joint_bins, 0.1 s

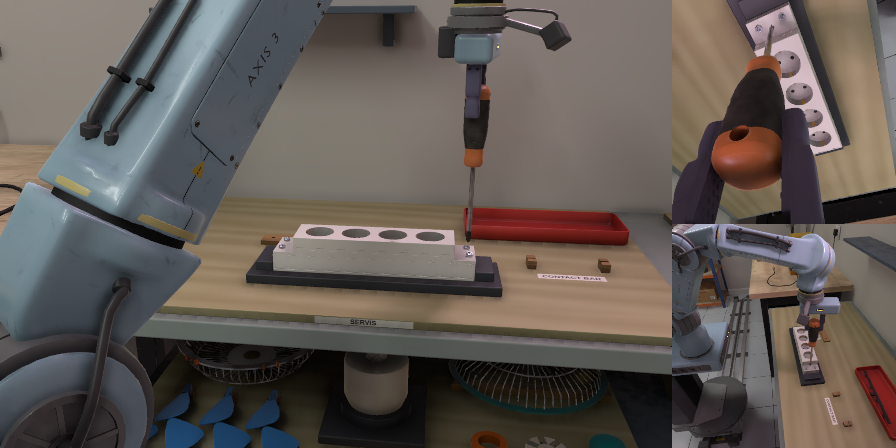R joints 41 33 22 69 -41 96 -129, 563 -275 251, 0 -1 -100, -98 18 0, 31. Torso joints 431. Base. Camera -241 -236 367, 94 15 -32, 16 -99 -1

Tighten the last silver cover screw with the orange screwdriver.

133 129 134 128 125 128 94 0 128 128 128 128
